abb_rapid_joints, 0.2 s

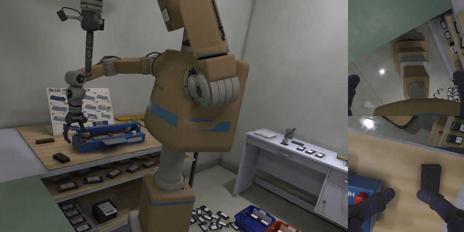R joints 79 49 -100 87 -71 -7 92, 389 -382 108, 0 0 -100, 81 58 0, 30, tips 0 -23 146, 0 23 147. L joints 163 -8 -136 84 -27 76 -73, 342 60 526, 0 0 -100, 0 -100 0, 126, tips 0 75 146, 0 -74 147. Torso joints 655. Base. Camera 341 829 600, -34 -90 -25, -94 31 15
T_ROB_R: MoveAbsJ [79.1,49.2,-100.2,87.0,-71.2,-6.5,91.9], vmax, fine, tool0;
T_ROB_R: g_MoveTo 29.5;
T_ROB_R: Set_thumb [0.0,-23.3,145.8];
T_ROB_R: Set_index [0.0,22.8,146.6];
T_ROB_L: MoveAbsJ [162.7,-7.9,-136.5,84.4,-27.4,75.9,-73.0], vmax, fine, tool0;
T_ROB_L: g_MoveTo 126.1;
T_ROB_L: Set_thumb [0.0,74.6,146.0];
T_ROB_L: Set_index [0.0,-74.0,146.5];
Set_torso [655.1];
Set_base [0.0,0.0,0.0];

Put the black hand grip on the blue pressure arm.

T_ROB_R: MoveAbsJ [79.0,49.5,-100.1,87.3,-71.0,-6.6,91.9], vmax, fine, tool0;
T_ROB_R: g_MoveTo 29.6;
T_ROB_R: Set_thumb [0.0,-23.2,145.7];
T_ROB_R: Set_index [0.0,22.9,146.5];
T_ROB_L: MoveAbsJ [162.9,-8.0,-136.2,84.4,-27.5,76.0,-72.8], vmax, fine, tool0;
Set_base [19.6,2.7,1.9];
